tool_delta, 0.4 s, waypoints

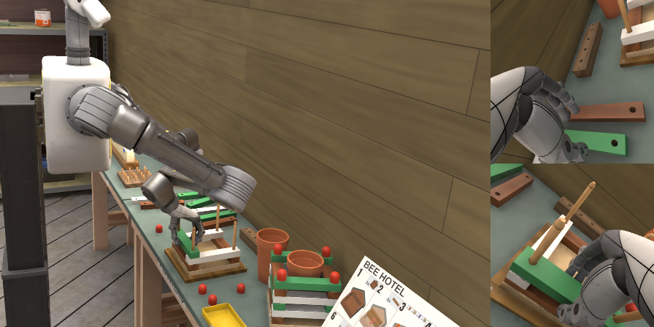R -145 835 1600, -1 100 -1, 89 1 46, 38, tips 14 24 134, 25 78 135, 7 78 135, -11 78 132. L -99 813 1947, 0 100 0, -90 0 43, 41, tips 14 -22 134, 25 -79 135, 7 -79 135, -11 -80 131. Camera 926, 2 33 94, 100 -7 0

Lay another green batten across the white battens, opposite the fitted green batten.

R500499486500500500503t500498500i500501500m500502500r500502500 L489509503500499504501t500500500i500500500m500500500
